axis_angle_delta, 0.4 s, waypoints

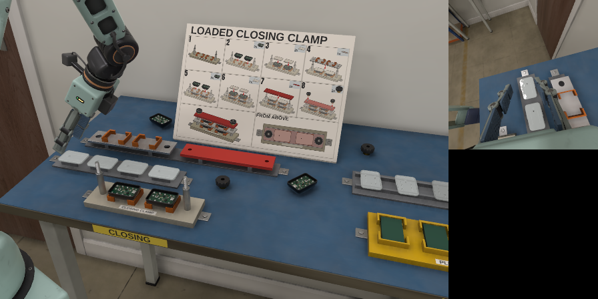R 379 298 77, -21 52 -83, 93 36 -1, 58. Base. Camera -45 -455 549, 68 50 -54, 59 -81 0

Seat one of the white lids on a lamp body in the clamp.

position: 0.4 0.8 -1.1; rotation: 0.51 -0.45 -0.73 0.8
base: 0.0 0.0 0.0
